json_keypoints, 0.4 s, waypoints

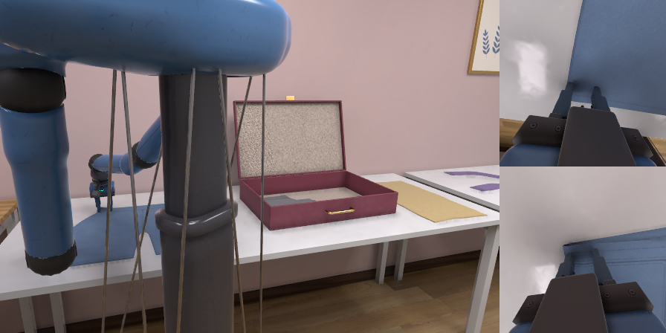R 711 -257 18, 21 -15 -97, -58 -82 0, 37. L 440 87 14, 0 -1 -100, -58 -82 1, 37. Base. Camera -600 476 566, 57 -78 -25, -81 -59 2
{"right": {"points": [685.8, -239.1, 134.0, 727.2, -233.9, 17.9, 694.5, -280.1, 18.0]}, "left": {"points": [439.2, 87.9, 134.5, 423.2, 63.2, 14.6, 456.3, 110.2, 14.3]}, "base": [0.0, 0.0, 0.000]}

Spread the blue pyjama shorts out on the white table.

{"right": {"points": [683.7, -243.2, 128.0, 721.7, -242.5, 11.9, 696.0, -279.4, 12.0]}, "left": {"points": [438.0, 83.0, 130.5, 423.6, 62.5, 10.5, 451.8, 102.9, 10.4]}, "base": [0.3, 0.2, 0.000]}
